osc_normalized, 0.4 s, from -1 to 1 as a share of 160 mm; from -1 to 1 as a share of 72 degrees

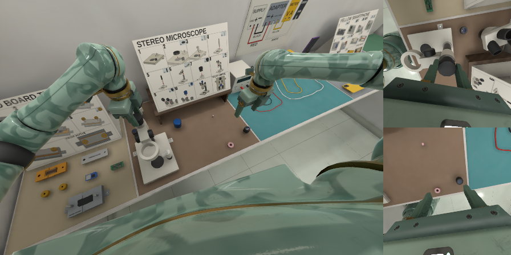R 399 -338 177, 0 0 -100, 13 -99 0, 77. L 451 97 225, 0 0 -100, 97 -24 0, 39. Base. Camera 133 -20 605, 50 -15 -85, -28 -96 0

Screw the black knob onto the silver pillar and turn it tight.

[0.000, 0.000, 0.000, 0.000, 0.000, 0.000, -0.40, 0.000, 0.000, 0.000, 0.003, 0.000, -0.035, 1.00, 0.000, 0.000, 0.000]
